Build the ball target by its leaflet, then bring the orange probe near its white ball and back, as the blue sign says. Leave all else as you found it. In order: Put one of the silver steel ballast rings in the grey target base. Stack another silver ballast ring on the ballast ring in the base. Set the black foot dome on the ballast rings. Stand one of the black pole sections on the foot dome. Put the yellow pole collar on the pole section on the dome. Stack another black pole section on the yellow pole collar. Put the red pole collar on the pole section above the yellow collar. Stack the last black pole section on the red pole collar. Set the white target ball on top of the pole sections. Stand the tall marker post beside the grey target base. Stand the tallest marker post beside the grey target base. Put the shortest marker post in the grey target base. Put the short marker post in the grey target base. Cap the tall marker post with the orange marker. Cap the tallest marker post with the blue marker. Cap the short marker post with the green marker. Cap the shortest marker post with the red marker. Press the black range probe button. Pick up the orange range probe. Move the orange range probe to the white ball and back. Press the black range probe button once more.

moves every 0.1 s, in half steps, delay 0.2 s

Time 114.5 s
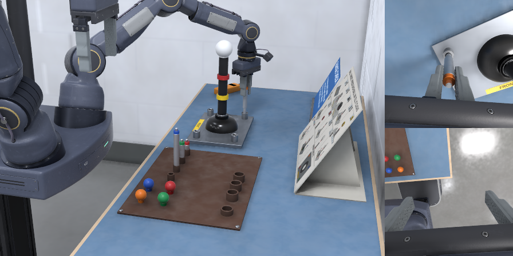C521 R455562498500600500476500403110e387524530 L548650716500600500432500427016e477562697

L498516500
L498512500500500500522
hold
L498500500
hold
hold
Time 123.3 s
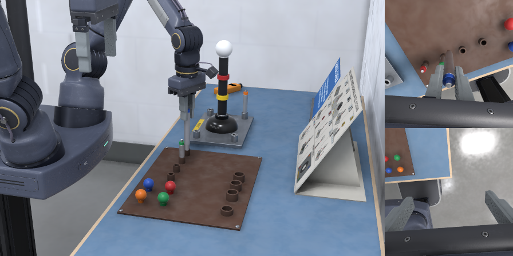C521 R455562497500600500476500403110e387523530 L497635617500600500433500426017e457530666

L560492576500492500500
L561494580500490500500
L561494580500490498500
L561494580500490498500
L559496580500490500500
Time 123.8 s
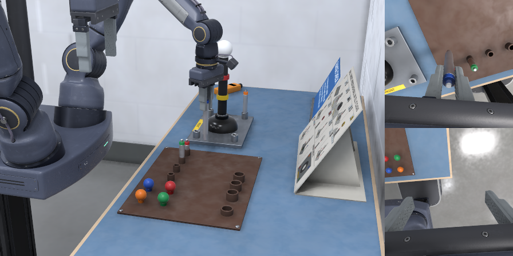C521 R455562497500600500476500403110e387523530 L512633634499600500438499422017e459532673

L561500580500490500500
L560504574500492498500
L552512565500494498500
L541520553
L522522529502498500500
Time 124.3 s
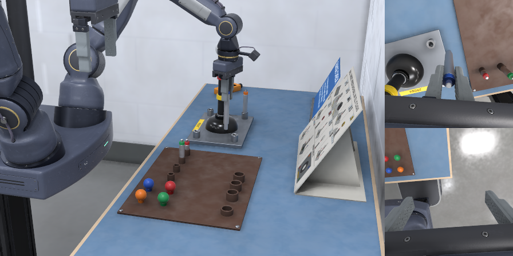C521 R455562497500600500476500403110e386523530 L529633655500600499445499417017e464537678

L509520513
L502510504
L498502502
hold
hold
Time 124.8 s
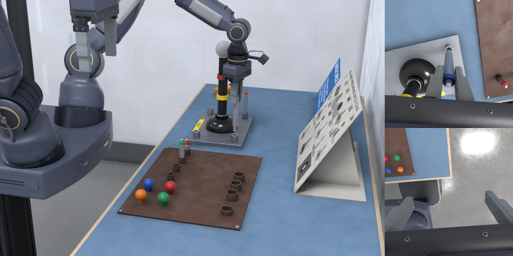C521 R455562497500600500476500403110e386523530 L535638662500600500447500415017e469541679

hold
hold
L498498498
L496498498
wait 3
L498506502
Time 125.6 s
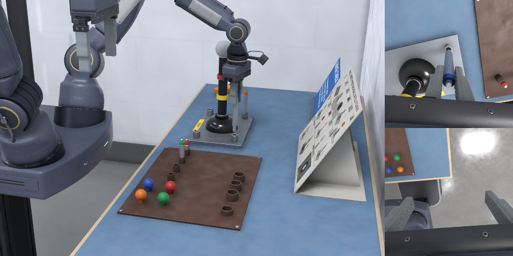C521 R455562497500600500476500403110e386523530 L535638662500600500447500415017e469541679

L498516502
L498522502
L498520500
L498522500
L498522500
L498516500
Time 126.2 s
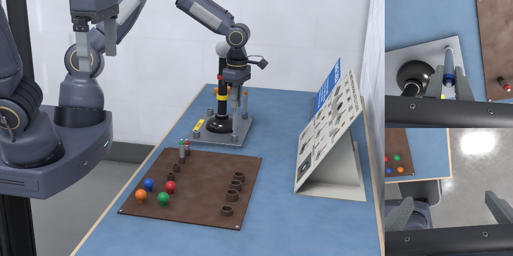C521 R455562497500600500476500403110e386523530 L535643662500600500447500415017e470542679

L498512500500500500522
L498504502
L498500502
hold
hold
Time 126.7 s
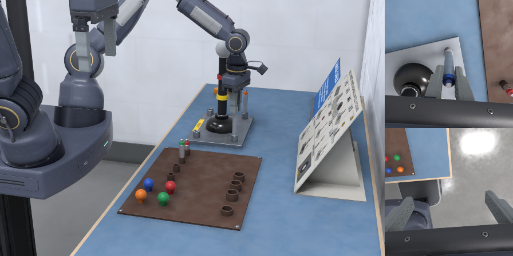C521 R455562497500600500476500403110e386523530 L535647662500600500447500415017e472544679

L498498500
hold
hold
hold
L498486500
L496472500
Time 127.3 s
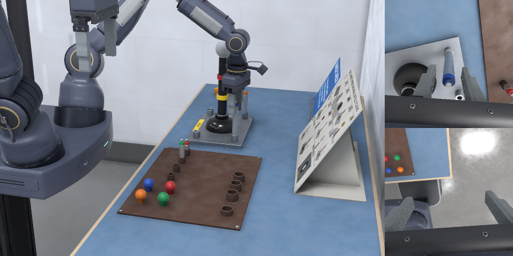C521 R455562497500600500476500403110e386523530 L535647662500600500447500415039e472544679

L496454502
L494440504
L486444507
L473462508
L458488505
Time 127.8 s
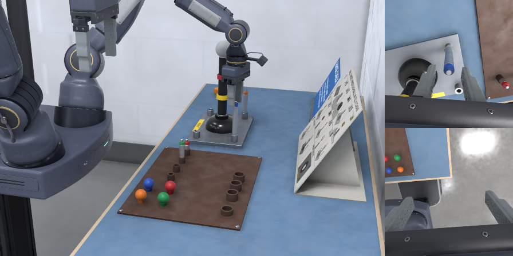C521 R455562497500600500476500403110e386523530 L534638663500600500447500415039e468540679

L446508499
L435526480
L428538460
L429542446
L434542438e497496490
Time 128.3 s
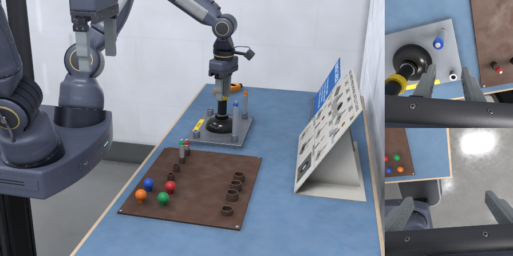C521 R455562497500600500476500403110e387523530 L525635663500600500447500415039e459535680

L436542438
L435544440498500500500
L439542450
L444540461
L460528470
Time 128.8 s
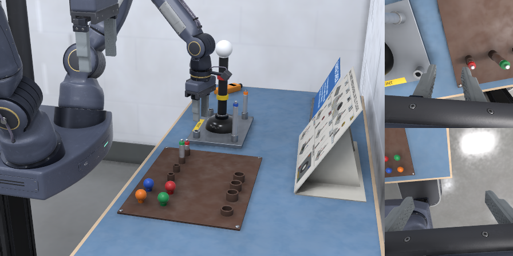C521 R455562497500600500476500403110e387524530 L506647648500600500447500415039e459533676

L477512481
L489504491
hold
L498500500
hold
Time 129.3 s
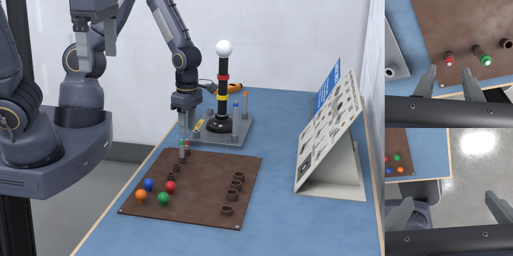C521 R455562497500600500476500403110e387524530 L496655639500600500447500415039e461533672

L498500500
L498510500
L498524500
L500542500
L500554500
L500546502
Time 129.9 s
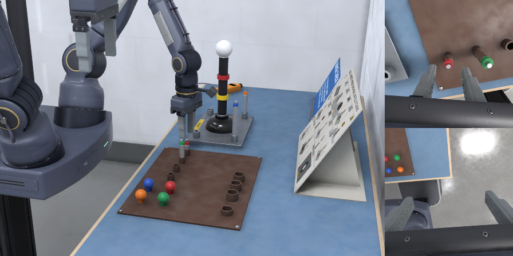C521 R455562497500600500476500403110e387524530 L496657639500600500447500415039e463535671

L498532502
L498514500
hold
hold
L498498502500500500469
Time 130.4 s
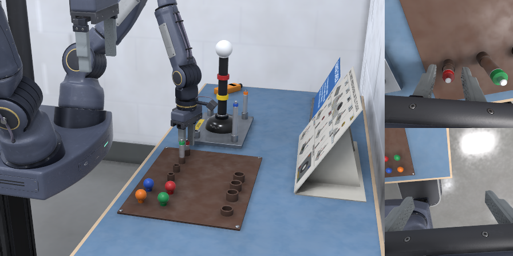C521 R455562497500600500476500403110e387524530 L496668639500600500447500415039e471540666

hold
hold
hold
hold
hold
L500498500
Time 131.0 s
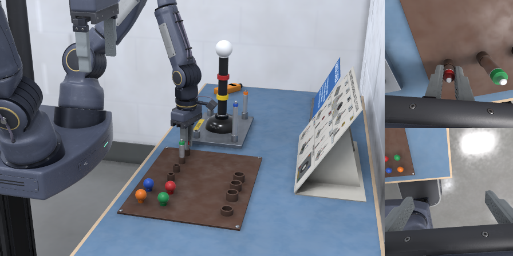C521 R455562497500600500476500403110e387524530 L496668639500600500447500415016e471540666

L500488500
L498474502
L498460502
L500454506
L503456524
L504462540
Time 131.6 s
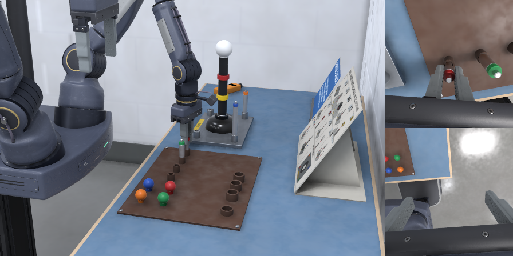C521 R455562497500600500476500403110e387524530 L496663639500600500447500415016e467537668

L503476542
L502488532
L501494518
hold
hold
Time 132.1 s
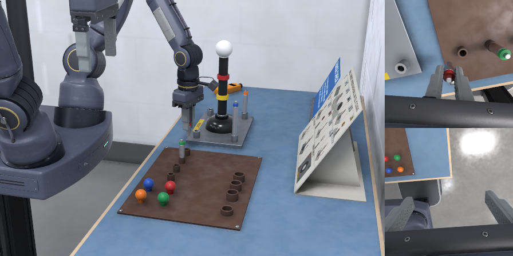C521 R455562497500600500476500403110e387524530 L497655647500600500447500415016e459533676

L498500500
hold
hold
L497498514
L496498530
L497496556
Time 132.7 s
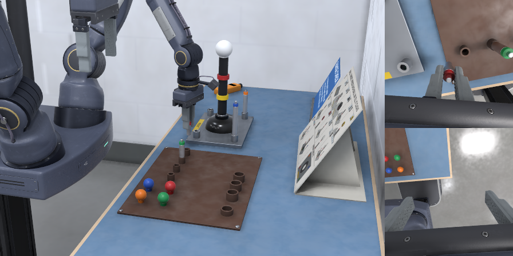C521 R455562497500600500476500403110e387524530 L497655648500600500447500415016e459533676

L497494580
L496494596
L498492606
L501492610
L505494609
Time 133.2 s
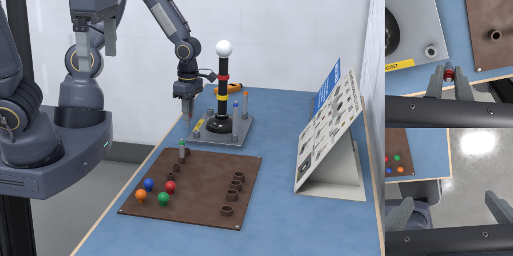C521 R455562497500600500476500403110e387524530 L496654667500600499447500415016e453532683

L512496607
L518496605
L528498604
L536498602
L544498595
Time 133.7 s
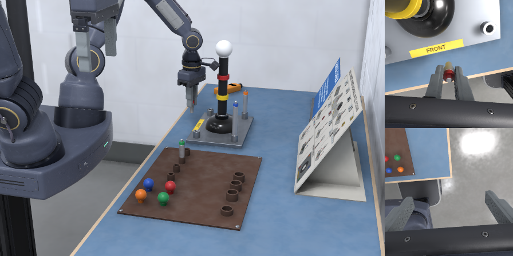C521 R455562497500600500476500403110e387524530 L499652694500600499447499415016e449534691

L553502591
L552510575
L547514559
L530518538
L513518517
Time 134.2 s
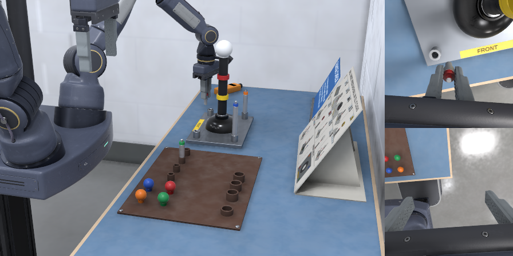C521 R455562498500600500476500403110e387524530 L512653719500600499447499415016e457543699

L504512502
hold
hold
L498498500
hold
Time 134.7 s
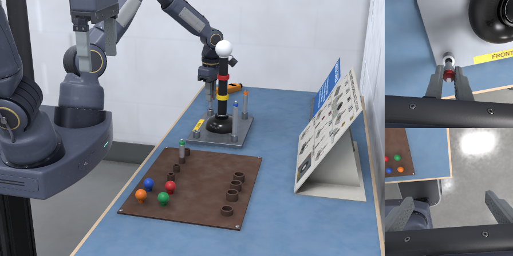C521 R455562498500600500476500403110e387524530 L517657724500600500447500415016e461548702

L498506500
L498514500
L498520500
L500522500
L498522500
L498518500
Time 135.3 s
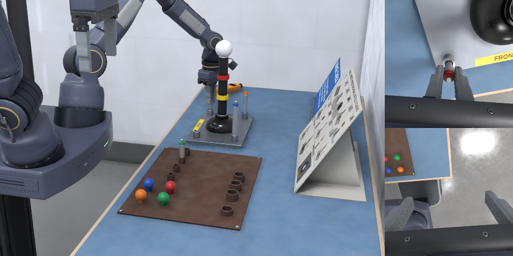C521 R455562498500600500476500403110e387524530 L517660724500600500447500415016e462550702

L498516500
L498512500500500500522
hold
L498500500
hold
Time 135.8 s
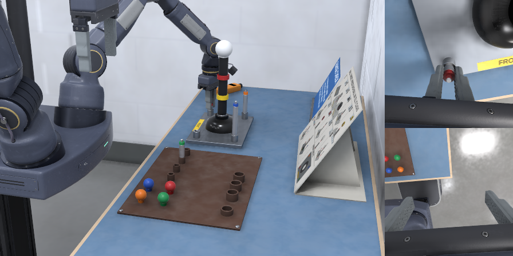C521 R455562498500600500476500403110e387524530 L517665724500600500447500415016e464552703

hold
hold
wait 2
L498484498e492494504
L498468498
L494442496
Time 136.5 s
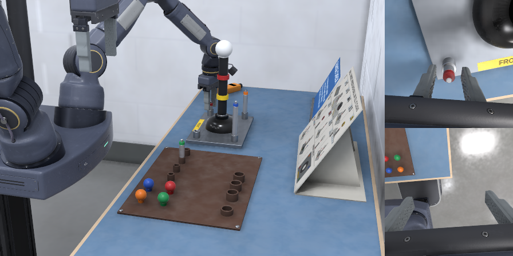C521 R455562498500600500476500403110e387524530 L517665724500600500447500415038e464552703

L491422487
L480418471
L467428454
L456444431
L451464417
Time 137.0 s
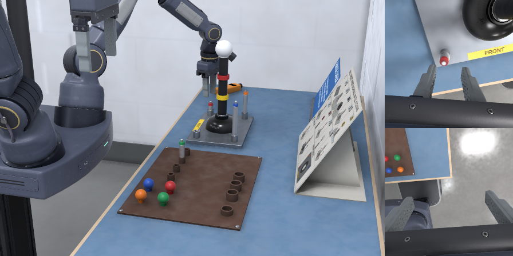C521 R455562498500600500476500403110e387524530 L515650721500600500447500415038e456543700

L452482407
L454496403
L458506397
L464510396
L474512396
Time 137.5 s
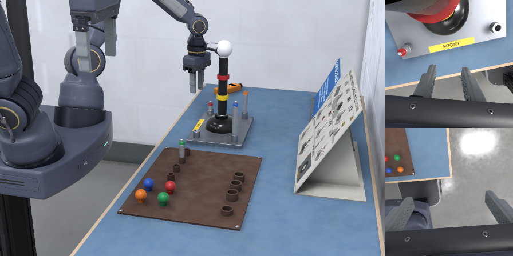C521 R455562498500600500476500403110e387524530 L504641701500600500447500415038e444531691

L480512393
L489510391
L494508393
L494508393
L492508393
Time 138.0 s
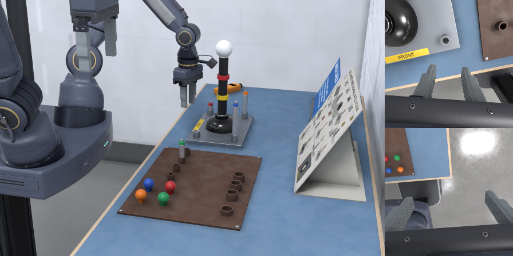C521 R455562497500600500476500403110e387524530 L496645669500600500447500415038e445529685

L487510389
L483510391
L482508401
L485506413e534510462
L492504435
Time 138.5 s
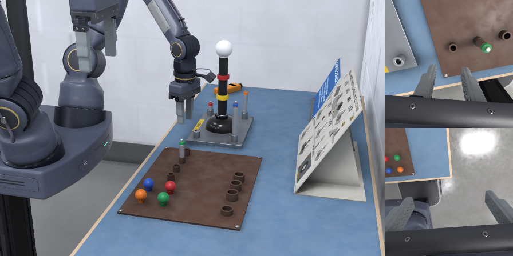C521 R455562497500600500476500403110e387524530 L494647639500600500447500415038e455531676

L496500460
L499498482
hold
hold
hold
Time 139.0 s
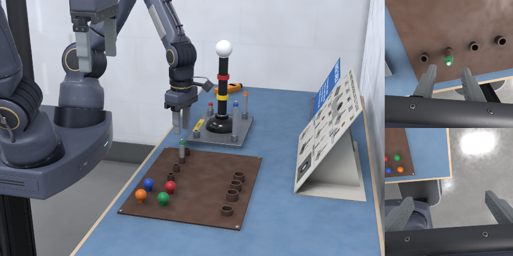C521 R455562497500600500476500403110e387524530 L492648624500600500447500415038e461533668

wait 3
L500500504
hold
hold
L498498500
L498500500
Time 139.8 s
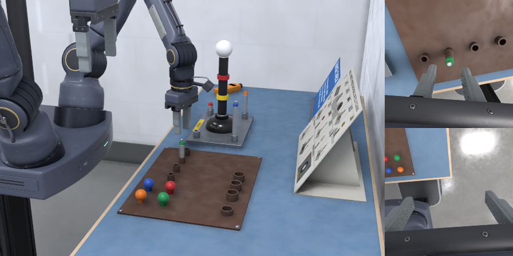C521 R455562497500600500476500403110e387524530 L492648625500600500447500415038e461533669

L498506500
L498518502
L498532500
L498544500
L498550500
L498550502
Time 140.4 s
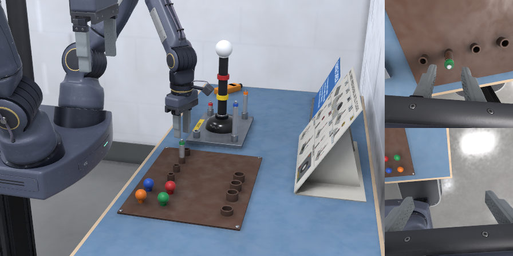C521 R455562497500600500476500403110e387524530 L492652624500600500447500415038e464534667

L498538502
L498524502
L498510500
hold
hold
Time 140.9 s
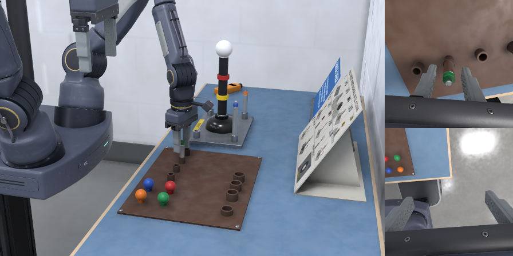C521 R455562497500600500476500403110e387524530 L492663624500600500447500415038e471539662

L500498502500500500469
hold
hold
hold
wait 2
L498498500
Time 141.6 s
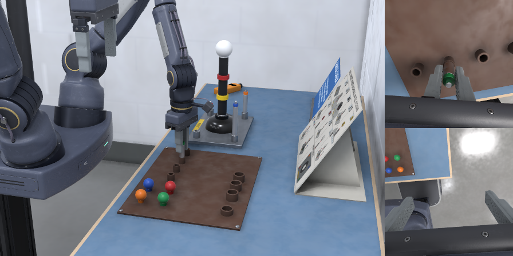C521 R455562497500600500476500403110e387524530 L492664624500600500447500415017e471539661

L498488500
L498476502
L498460502
L500452506
L503452520
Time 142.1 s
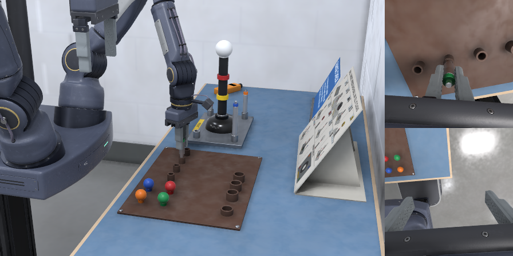C521 R455562497500600500476500403110e387524530 L492661624500600500447500415016e470538662

L506456532
L506470532
L505484524
L503492514
hold
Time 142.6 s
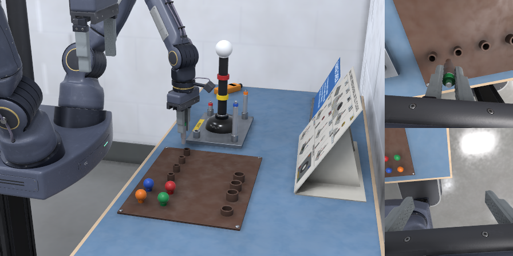C521 R455562497500600500476500403110e387524530 L493650630500600500447500415016e461533670

hold
hold
L503498510
L509498525
L509496547
L510492569
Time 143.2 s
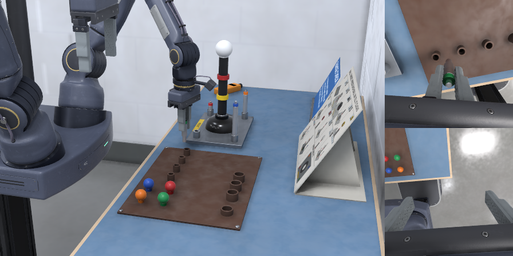C521 R455562497500600500476500403110e387524530 L494650632500600500447500415016e460533672

L513492585
L518494595
L522498598
L524502596
L521510583
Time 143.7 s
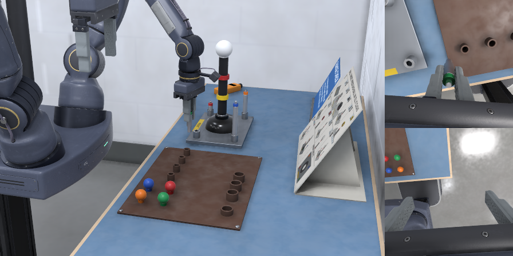C521 R455562497500600500476500403110e387524530 L498648648500600499447499415016e454532681

L514516561
L508520537
L503520516
hold
L498502500
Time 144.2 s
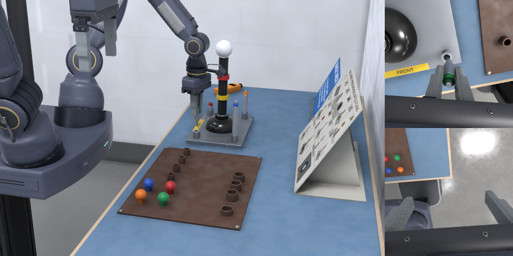C521 R455562498500600500476500403110e387524530 L503652670500600499447499415016e454534686

hold
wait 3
L498498498
hold
hold
hold
